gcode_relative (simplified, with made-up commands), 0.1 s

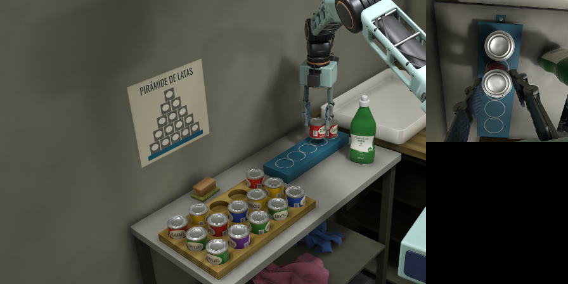R 547 -368 107, 1 0 -100, -98 -19 -1, 49. Camera -126 871 795, 59 -66 -47, -78 -62 -9

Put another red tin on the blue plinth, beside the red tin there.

G91 G1 X-0.6 Y-1.2 Z-5.5 A0.2 B0.0 C0.0 S41.2
